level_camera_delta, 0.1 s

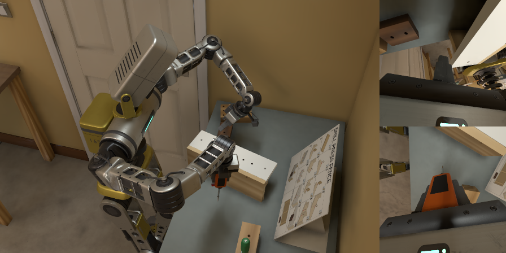R 47 1215 887, -5 99 12, 99 4 10, 42. L 70 1301 1219, -58 81 3, -51 -34 -79, 0. Base. Camera 1445, -4 73 69, 100 5 0

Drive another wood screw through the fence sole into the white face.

R488509504513486504490 L500500500500500500501 B500500500
